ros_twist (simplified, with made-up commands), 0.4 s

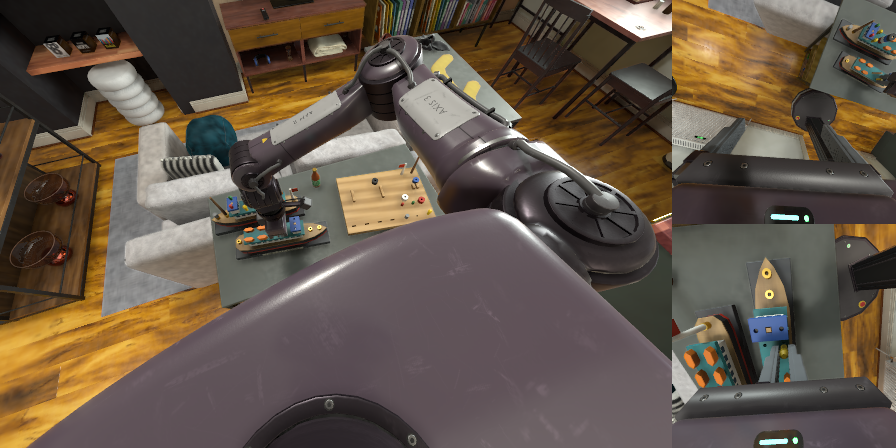R 423 -38 124, 0 0 -100, -94 35 0, 12. L 348 385 499, 0 0 -100, 0 -100 0, 110. Base. Head -31 65. Camera 108 -30 744, 36 -23 -90, -52 -85 0

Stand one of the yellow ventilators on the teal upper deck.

right_twist: {linear: {x: 0.001, y: -0.001, z: -0.020}, angular: {x: 0.00, y: 0.00, z: 0.00}}
right_gripper: {position: 0.000}
left_twist: {linear: {x: 0.000, y: 0.000, z: 0.000}, angular: {x: 0.00, y: 0.00, z: 0.00}}
left_gripper: {position: 0.110}
cmd_vel: {linear: {x: 0.000, y: 0.000}, angular: {z: 0.000}}
head: {pan: 0.00, tilt: 0.00}
